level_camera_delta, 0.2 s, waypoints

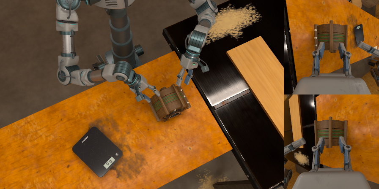R 48 1204 402, 60 76 -26, -78 49 -38, 44. L 194 1204 473, -22 75 -62, -80 -50 -33, 43. Base. Camera 1424, 0 95 32, 100 0 0

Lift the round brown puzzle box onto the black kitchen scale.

R509508499502502500497 L496507493501498500500
